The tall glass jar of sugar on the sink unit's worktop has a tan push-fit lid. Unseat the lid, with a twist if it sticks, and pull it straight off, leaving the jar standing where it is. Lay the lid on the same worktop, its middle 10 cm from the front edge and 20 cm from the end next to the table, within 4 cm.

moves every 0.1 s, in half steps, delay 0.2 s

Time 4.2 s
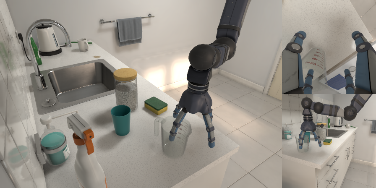C530 R542605378500600500551500414150t500414647i586500647m500586647r414500647e579555433

hold
R498500499 B499500500
R492500497 B497500500
R489500494 B494500500
R486500492 B492501500
R482500491 B489501500
R477500488 B487501500
R477500488 B486501500
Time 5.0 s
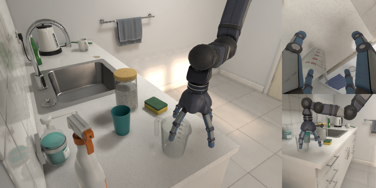C530 R542605378500600500551500414150t500414647i586500647m500586647r414500647e580553433

R475500486 B486501500
R474500488 B486501500
R476500489 B487501500
R478498489 B488501500
R482498491 B489500500
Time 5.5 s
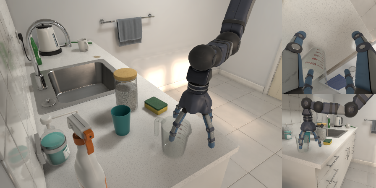C530 R542605378500600500551500414150t500414647i586500647m500586647r414500647e582548432

R488500493 B491500500
R491500496 B495500500
B498501500
R497500500
hold
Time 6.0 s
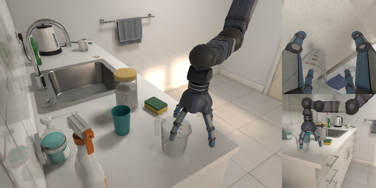C530 R542605378500600500551500414150t500414647i586500647m500586647r414500647e583545432

hold
hold
R500474500t500501500
R497446500t500504500i496500500m500496500r504500500
R486424505t500507500i493500500m500493500r507500500
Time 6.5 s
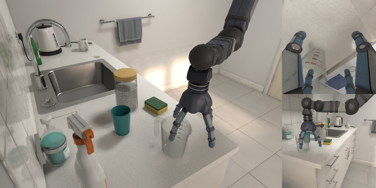C530 R542604378500600500551500414150t500414647i586500647m500586647r414500647e583545432

R472416514t500509500i490500500m500490500r510500500
R447428527i498500500m500498500r502500500
R424448541t500506501i490500502m500490502r510500502
R412458547t500496500i500500499m500500499r500500499
R409462547t500498499i498500499m500498499r502500499
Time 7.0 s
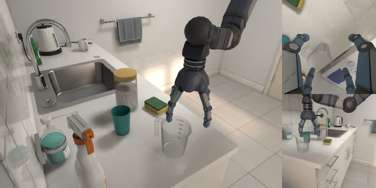C530 R534585383500600499551500414136t500425647i577500647m500577647r423500647e575540431

R411464551t500502499i500500499m500500499r500500499
R415462556t500503500i496500500m500496500r504500500
R420464563t500514502i480500502m500480502r520500502
R425470569t500501500i500500499m500500499r500500499
R432476577i505500499m500505499r495500499
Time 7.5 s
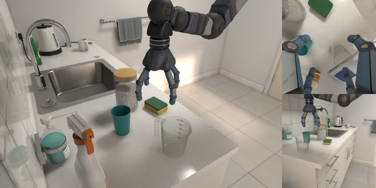C530 R510574397500600500551500414129t500426647i571500647m500571647r429500647e560530436

R436482582t500495499
R441490588
R446496592
R451502591
R456506585
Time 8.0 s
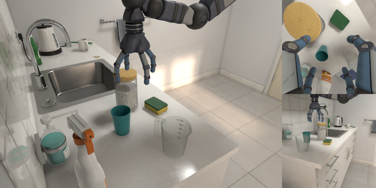C530 R492569420500600500551500414129t500427647i572500647m500572647r428500647e550525448

R467508568
R477504548
R489502524
R497500508
hold
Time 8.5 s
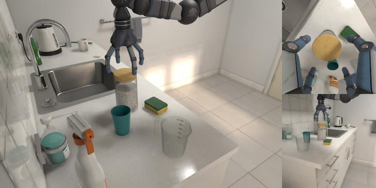C530 R483571438500600500551500414129t500427647i572500647m500572647r428500647e546523457

hold
R500522500t500502500i498500500m500498500r502500500
R499542502t500506500i495500500m500495500r505500500
R499542502t500505500i495500500m500495500
R498530499i495500500m500495500r505500500
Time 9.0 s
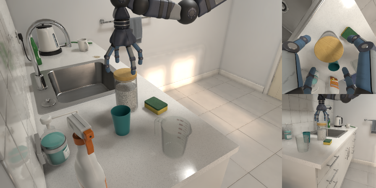C530 R483574439500600500551500414127t500428647i572500647m500572647r428500647e546524457

R500518500t500501500i495500500m500495500r505500500
Rt500501500i495500500m500495500r505500500
Rt500502500
Rt500503500i496500500m500496500r504500500
Rt500504500i495500500m500495500r505500500
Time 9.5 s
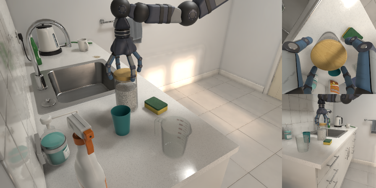C530 R483579439500600500551500414114t500433647i564500646m500564646r436500646e547525457

Rt500504500i495500500m500495500r505500500
Rt500504500i495500500m500495500r505500500
Rt500504500i495500500m500495500r505500500
Rt500504500i495500500m500495500r505500500
Rt500504500i499500500m500499500r501500500
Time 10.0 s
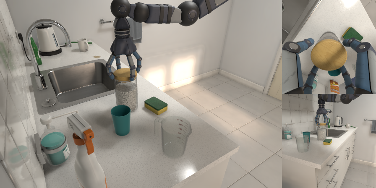C530 R483579439500600500551500414102t500439647i557500646m500558646r442500646e547525457

Rt500503500
Rt500504500
Ri492500500m500492500r508500500
Rt500514498i476500497m500476497r524500497
Rt500525495i462500491m500462491r538500491
Rt500528494i459500489m500459489r541500489
hold
Rr541500489
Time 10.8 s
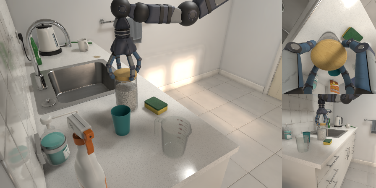C530 R483580439500600500551500414093t500445646i554500646m500555646r445500646e547525457

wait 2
R500492500
R500482500
R500476500
R500476500
R500484500
hold
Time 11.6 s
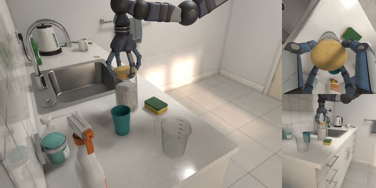C530 R483575439500600500551500414093t500445646i554500646m500555646r445500646e547525457

hold
hold
R510486483
R521474463
R534480438
R545492424
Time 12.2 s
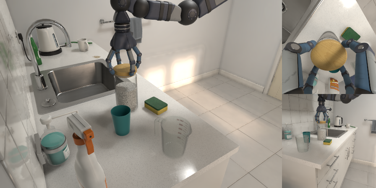C530 R484572436499600500551500414093t500445646i554500646m500555646r445500646e547525455

R555510417
R561524423
R567542438
R572554451
R575562467
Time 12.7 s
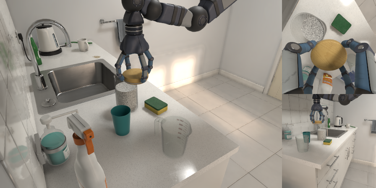C530 R498574416499600500551500414093t500445646i554500646m500555646r445500646e557532445

R575566477
R576570485
R576570489
R578568493
R576568495
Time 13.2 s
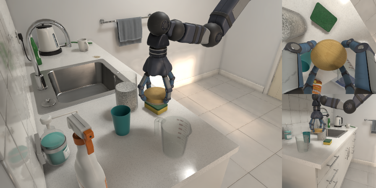C530 R519592408499600500551500414093t500445646i554500646m500555646r445500646e574548446

R569568495
R559566495
R542560494
R525552496i460501489m499459489
R511538498
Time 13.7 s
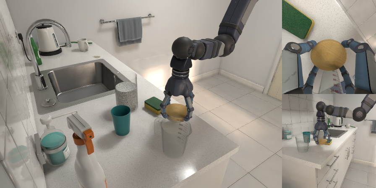C530 R537610407500600500551500414093t500445646i554500646m500555646r445500646e588558451

R504528501
R500514500
hold
R500502500
hold
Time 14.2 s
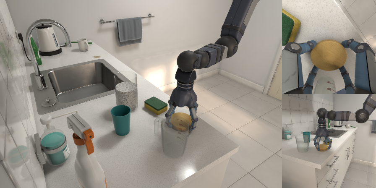C530 R540618406500600500551500414093t500445646i554501646m500555646r445500646e589558451

Rt500520497i469500494m499469494r532501494
Rt500507499i489500499m500489499r511500499
R500500500t500499500i500500501m500500501r500500501
Ri501500500m500501500r499500500
hold
Rt500499500i500500499m500501500r500500499
Rt500498500i502500500m500502500r498500500
Rt500494500i507500500m500506500r494500500
R500498500t500491500i510500500m500509500r490500500
R500492500t500490500i511500500m500510500r489500500
R500482500t500490500i510500500m500511500r490500500
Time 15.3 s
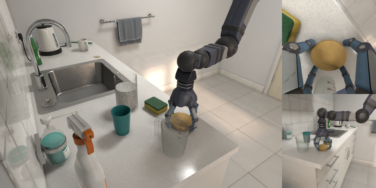C530 R540618406500600500551500414109t500437646i563501647m500562647r437500646e589558451

R498464499
R498446499
R500432500
R498428499
R482440484
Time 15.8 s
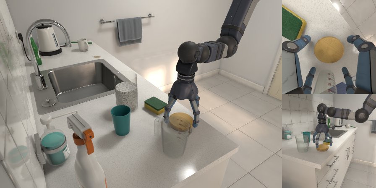C530 R540606406499600500551500414129t500427646i572501647m500573647r427500647e588558451

R469456472
R477476478
R493492492
R500500500
hold
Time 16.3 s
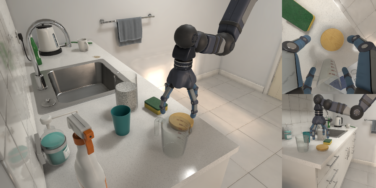C530 R535596402500600500551500414129t500427646i572501647m500573647r427500647e583553445

hold
hold
hold
hold
hold
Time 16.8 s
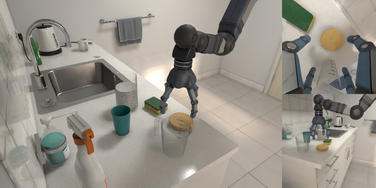C530 R535596402500600500551500414129t500427646i572501647m500573647r427500647e583553445

hold
hold
hold
hold
hold
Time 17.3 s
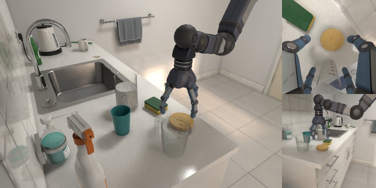C530 R535596402500600500551500414129t500427646i572501647m500573647r427500647e583553445

done
